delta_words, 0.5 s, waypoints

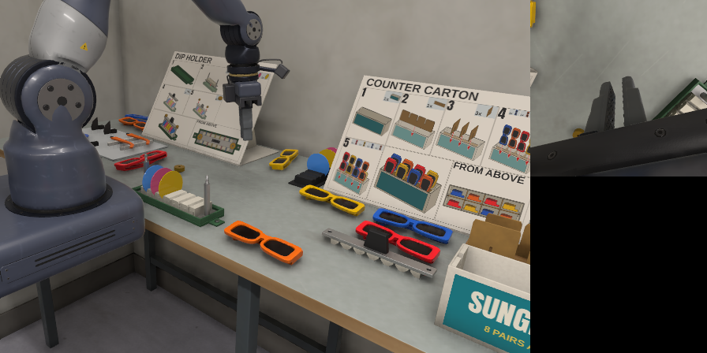R -29 244 920, 8 100 2, 28 0 -96, 12. Base. Camera 1180, 2 35 94, 100 -5 0

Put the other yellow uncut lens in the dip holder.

R right 125 away 84 cw 31 tipright 4 B500500500
